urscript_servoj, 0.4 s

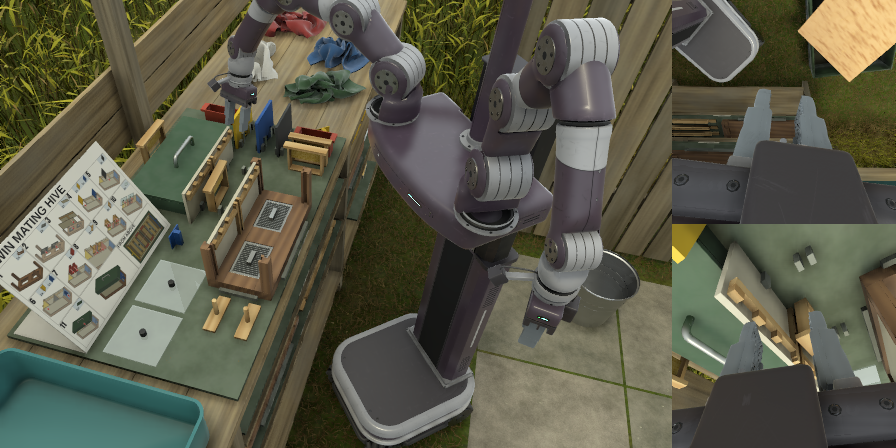R joints 57 50 21 77 26 35 71, 357 -546 178, 22 13 -97, -50 87 0, 43. L joints 72 2 18 130 -1 30 57, 139 438 334, -1 1 -100, 78 63 0, 24. Torso joints 935. Base. Camera 692 743 1151, -32 -61 -73, -90 44 3
servoj([0.9997, 0.8661, 0.3601, 1.3397, 0.4503, 0.6133, 1.2466]) # right
rq_move(138) # right
servoj([1.2606, 0.0412, 0.3078, 2.2663, -0.0141, 0.5207, 1.0025]) # left
rq_move(190) # left
set_torso([0.935])
set_base([0.000, 0.000, 0.0000])

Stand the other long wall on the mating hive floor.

servoj([0.9984, 0.8654, 0.3605, 1.3404, 0.4508, 0.6122, 1.2475]) # right
servoj([1.2579, 0.0431, 0.3079, 2.2645, -0.0163, 0.5204, 1.0070]) # left
set_base([-0.038, -0.052, 0.2138])
